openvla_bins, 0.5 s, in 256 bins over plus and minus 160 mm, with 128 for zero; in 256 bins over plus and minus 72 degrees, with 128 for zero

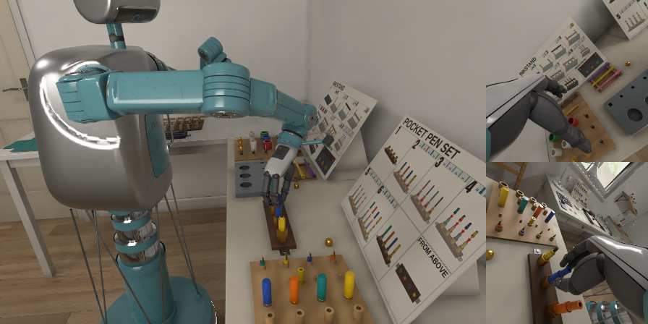R 90 95 792, 0 94 35, -67 26 -70, 22, tips 15 28 124, 24 66 125, 7 66 125. L 4 -214 1159, 7 91 40, -100 7 0, 96, tips 15 12 123, 21 -106 124, 4 -106 125. Base. Camera 492, -7 -91 -40

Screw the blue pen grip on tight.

128 131 130 122 35 87 60 128 128 128 128 128 128 128 128 128 128 128 128 128 128 128 255 128 128 128 128 128 128 128 128 128 128 128 128
